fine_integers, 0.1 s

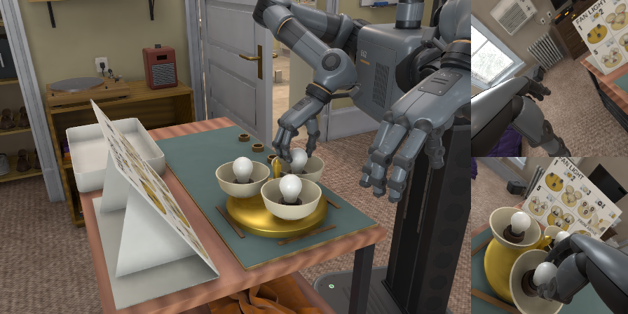R 377 158 123, 0 1 -100, 97 23 0, 39, tips 16 18 123, 26 74 124, 6 74 124, -13 42 57. L 351 571 277, 0 0 -100, -94 -35 0, 96, tips 17 13 122, 29 -106 123, 6 -107 125, -18 -107 121. Camera 630 1012 518, -11 -90 -41, -99 13 -3
37723,15822,12333,-19389,-24602,-84,3900,1615,1847,12349,2602,7408,12422,560,7386,12421,-1350,4226,5676,35077,57123,27714,25804,-17840,-23,9600,1694,1266,12196,2906,-10600,12348,560,-10693,12458,-1799,-10698,12101

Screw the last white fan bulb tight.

37811,15922,12325,-24397,-19762,-8,2434,1797,3746,12024,2523,6539,12254,560,6486,12155,-1326,4147,5720,35134,57178,27700,25797,-17837,-19,9600,1694,1266,12196,2906,-10600,12348,560,-10693,12458,-1799,-10699,12101
